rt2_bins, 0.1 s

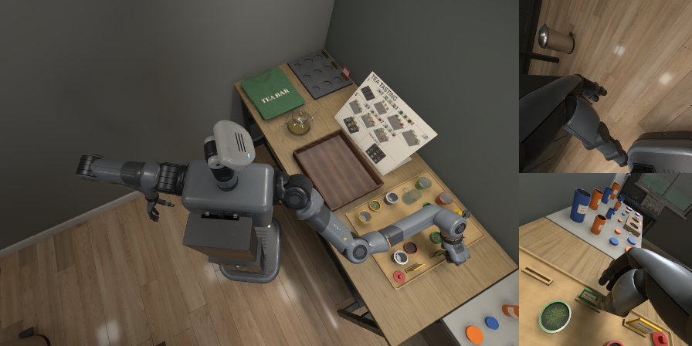R -47 -863 947, 7 -14 -99, -85 -52 1, 20, tips 17 29 124, 25 65 125, 6 65 125, -13 40 67. L 96 472 684, -15 -50 -85, 44 -80 40, 96, tips 17 13 122, 29 -106 123, 6 -107 125, -18 -107 121. Base. Camera -226 -151 2000, 41 7 -91, 9 -100 -4

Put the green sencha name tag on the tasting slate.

0 128 127 122 128 128 128 203 128 128 128 128 128 128 128 128 128 128 128 128 128 128 128 128 128 128 0 128 128 128 128 128 128 128 128 128 128 128 128 128 128 128
